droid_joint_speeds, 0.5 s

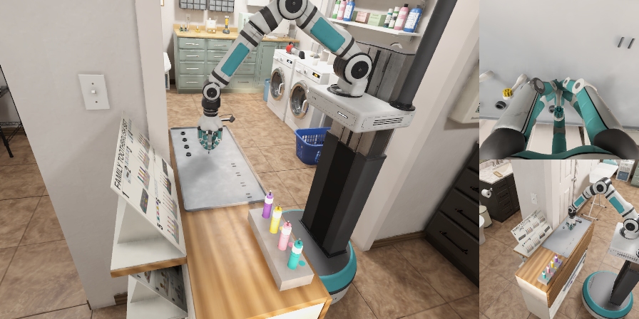R joints 14 50 96 0 33 -51, 599 -137 48, 0 0 -100, 79 61 0, 8, tips 0 -12 147, 11 -4 147, 7 10 146, -7 10 147, -12 -4 147. Torso joints 814. Base. Camera 902 851 632, -35 -77 -53, -93 37 9

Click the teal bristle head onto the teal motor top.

[-0.38, -0.23, 0.20, 0.00, 0.03, 0.38, 1.00, 0.000, 0.000, 0.000, 0.000, 0.000, 0.000, 0.000, 0.000, 0.000, 0.000, 0.000, 0.000, 0.000, 0.000, 0.000, 0.000, 0.000, 0.000, 0.000]
